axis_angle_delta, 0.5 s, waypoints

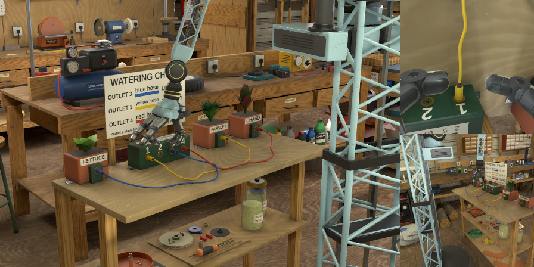R 484 494 111, -7 22 -97, -32 92 23, 40, tips 0 -33 158, 30 124 157, 0 31 160, -30 124 157. Base. Camera -1470 1230 735, 88 -40 -27, -41 -91 0

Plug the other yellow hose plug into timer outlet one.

position: -7.4 -1.7 4.0; rotation: -0.95 -0.31 -0.02 12.2; gripper: 4.0; thumb: 0.0 0.0 0.0; index: 0.0 0.0 0.0; middle: 0.0 0.0 0.0; ring: 0.0 0.0 0.1
base: 0.0 0.0 0.0
